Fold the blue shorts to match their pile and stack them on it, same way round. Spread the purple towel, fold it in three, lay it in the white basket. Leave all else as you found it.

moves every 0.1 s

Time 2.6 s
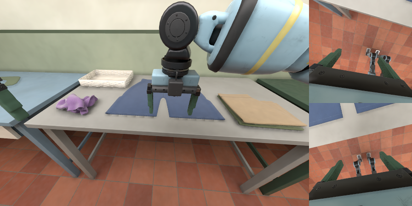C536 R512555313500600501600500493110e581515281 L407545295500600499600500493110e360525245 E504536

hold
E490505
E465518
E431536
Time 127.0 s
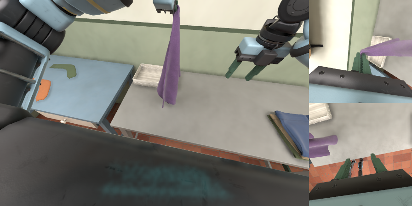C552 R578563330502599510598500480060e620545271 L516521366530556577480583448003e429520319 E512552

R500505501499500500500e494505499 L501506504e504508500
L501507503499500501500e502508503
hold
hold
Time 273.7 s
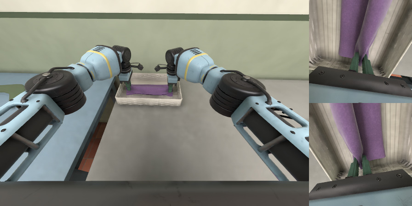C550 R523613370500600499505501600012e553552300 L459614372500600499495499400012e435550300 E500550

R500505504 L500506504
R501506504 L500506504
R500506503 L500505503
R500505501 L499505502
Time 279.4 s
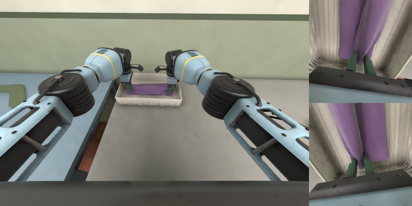C550 R523615372500600500505500600020e547553299 L459617374500600500495500400020e441552300 E500550

hold
hold
R500501501500500500508 L500502499500500500508
hold
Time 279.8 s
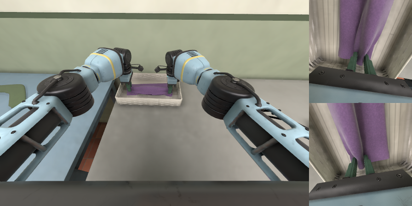C550 R523616372500600500505500600028e546553299 L459617374500600500495500400026e439552300 E500550

R500500500 L500502500
hold
hold
R500502500
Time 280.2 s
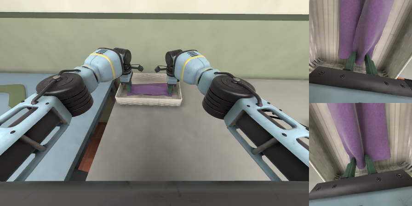C550 R523615372500600500505500600028e547553299 L459617374500600500495500400028e440552300 E500550

hold
hold
R500502500
hold
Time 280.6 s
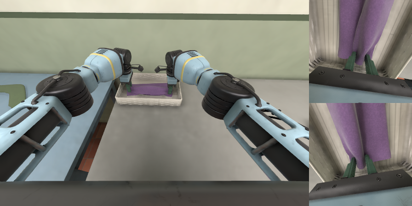C550 R523616372500600500505500600028e547553299 L459617374500600500495500400028e440552300 E500550

hold
hold
R500502500
hold
R500502500
hold
R500502500
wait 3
R500503500
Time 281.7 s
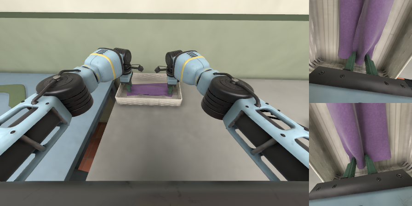C550 R523616372500600500505500600028e547553299 L459617374500600500495500400028e440552300 E500550

hold
R500502500
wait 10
R500503500
hold
R500502500
hold
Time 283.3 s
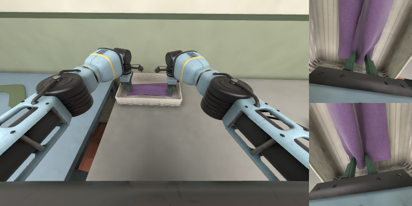C550 R523616372500600500505500600028e546553299 L459617374500600500495500400028e440552300 E500550

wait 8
R500503500
hold
R500502500
hold
hold
R500503500500500500508 L500501500499500500508
R500502500
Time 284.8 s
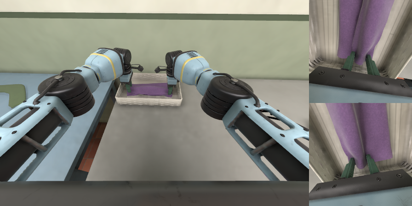C550 R523616372500600500505500600036e546553299 L459617374500600500495500400036e441552300 E500550

hold
R500502500
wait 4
R500503500
hold
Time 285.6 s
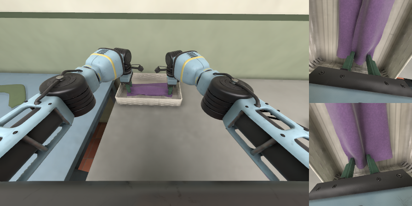C550 R523616372500600500505500600036e546553299 L459617374500600500495500400036e442552300 E500550

R500502500
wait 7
R500503500
hold
hold
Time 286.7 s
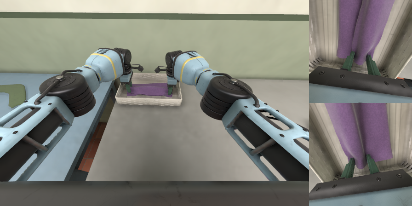C550 R523616372500600500505500600036e546553298 L459617374500600500495500400036e442552300 E500550

R500502500
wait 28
R500502499500500500508 L500500500500500500508
hold
hold
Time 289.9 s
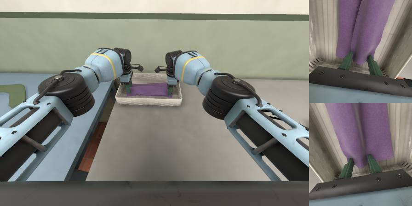C550 R523616372500600501505499600042e548554299 L459617374500600500495500400044e441552300 E500550

R500503500
hold
R500502500
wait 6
R500503500
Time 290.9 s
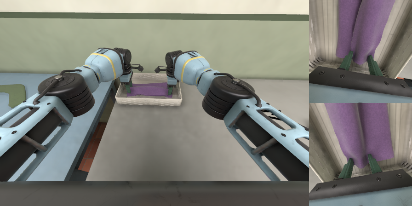C550 R523616372500600501505500600044e547554299 L459617374500600500495500400044e441552300 E500550

hold
hold
R500502500
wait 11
R500503500
hold
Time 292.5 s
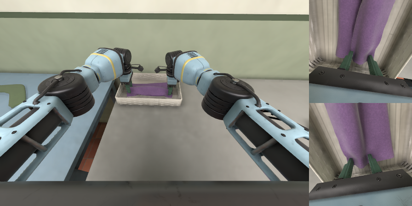C550 R523616372500600501505499600044e547554299 L459617374500600500495500400044e441552300 E500550

hold
R500502500
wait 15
R500503500
hold
hold
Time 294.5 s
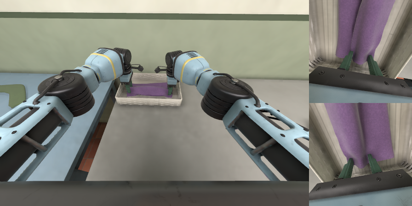C550 R523616372499600501505500600044e547554299 L459617374500600500495500400044e441552300 E500550

R500502500
R500502500499500500508 L500501501500500500508
hold
R500502500500500499500
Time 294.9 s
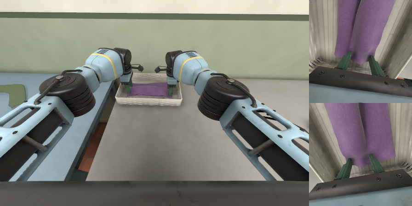C550 R523616372499600500505500600051e544553298 L459617374500600500495500400052e442552300 E500550

hold
hold
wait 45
R500503499500500500508 L500500500500500500508
hold
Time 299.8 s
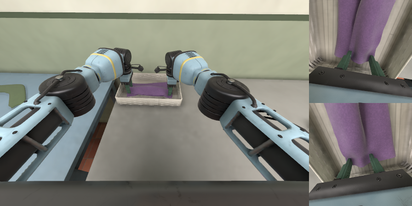C550 R523616372500600500505500600056e545553298 L459617374500600500495500400055e441552300 E500550

R501502500
R501502500 L500501500
hold
hold
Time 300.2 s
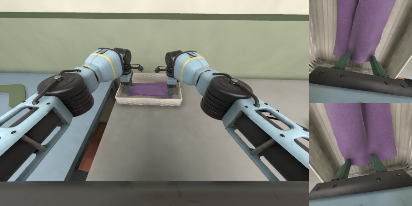C550 R523616372500600500505500600059e546553299 L459617374500600500495500400060e440552300 E500550

hold
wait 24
R500503500
hold
hold
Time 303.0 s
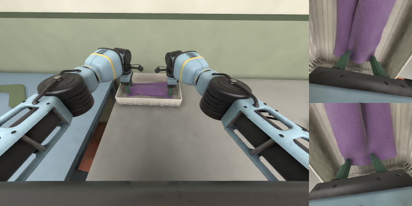C550 R523616372500600500505500600059e545553298 L459617374500600500495500400060e440552300 E500550

hold
R501502500
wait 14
R500502500500500500507 L500500500500500501506
hold
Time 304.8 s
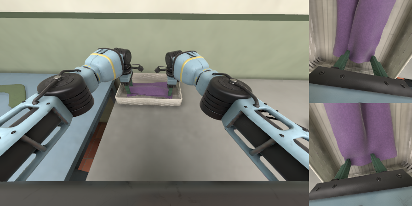C550 R523616372500600500505500600062e546553298 L459617374500600500495500400066e440552300 E500550

L500501501
hold
R501503499 L500502500
hold
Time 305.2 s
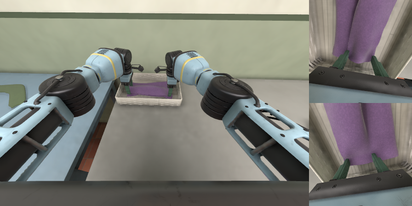C550 R523616372500600501505499600066e547554299 L459617374499600500495500400066e441552300 E500550

L500502500
R500502500 L500502500
L500502500
hold
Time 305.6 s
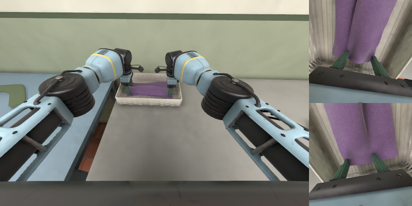C550 R523616372500600501505499600066e547554299 L459618374499600500495500400066e441552300 E500550

L500502500
hold
L500502500
hold
L500502500
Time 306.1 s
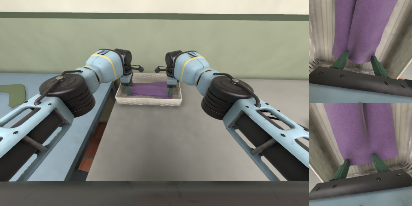C550 R523616372500600501505499600066e547554299 L459618374499600500495500400066e441553300 E500550

R500503500
L500502500
hold
L500502500
R500502500
L500503500
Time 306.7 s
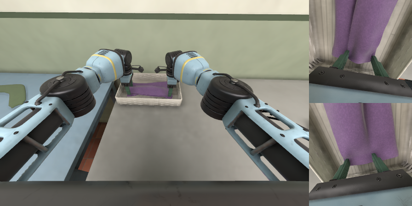C550 R523616372500600501505500600066e546554299 L459618374499600500495500400066e441553300 E500550

hold
L500502500
hold
hold
hold
R500503500
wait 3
L500503500
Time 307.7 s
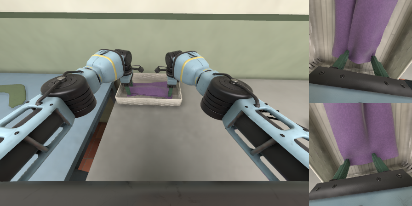C550 R523616372500600501505499600066e546554299 L459618374499600500495500400066e442553300 E500550

R500502500
L500502500
hold
hold
hold
hold
R500503500
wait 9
R500502500
hold
hold
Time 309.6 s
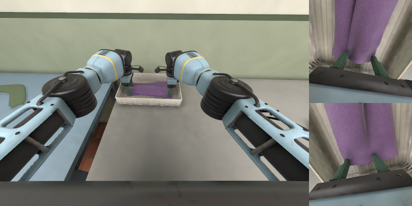C550 R523616372500600501505499600066e546554299 L459618374499600500495500400066e442553300 E500550

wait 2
L500503499
L500504499499500500508
R500503500
L500503500
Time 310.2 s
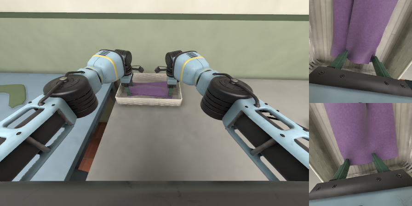C550 R523616372500600501505499600066e546554299 L459619374499600500495500400074e443553300 E500550

hold
L500503500500500500508
hold
L499503499499499500508
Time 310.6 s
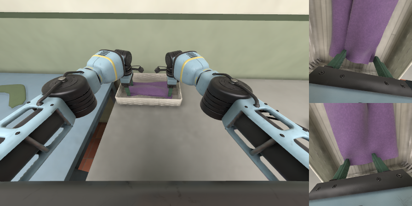C550 R523616372500600501505499600066e546554299 L459619374499600501494501400081e442553300 E500550

L499502499499499500500
L500503499499500500509
hold
hold
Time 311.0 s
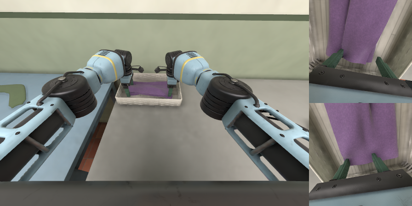C550 R523616372500600501505499600066e546554299 L459619374499600501495500400098e442553300 E500550

hold
L499498500500500499500
L499494500500499499495
L499493500501499499500
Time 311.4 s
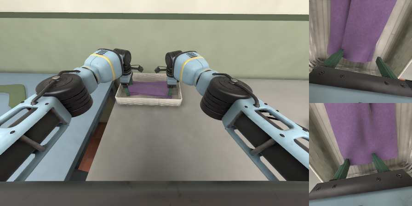C550 R523616372500600501505499600066e546554298 L459617374500600501495501400095e439552300 E500550

L500493502502500500476
L500494507503500500500
L501495511504500500500
L501497508
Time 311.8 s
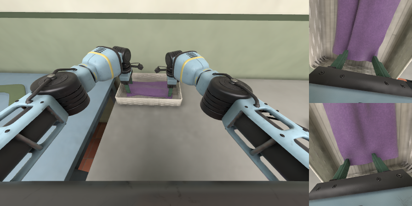C550 R523616372500600501505500600066e546554298 L459615376500600505495505400071e438551300 E500550

L500499503e503504499
Le500507498
hold
Le501505499
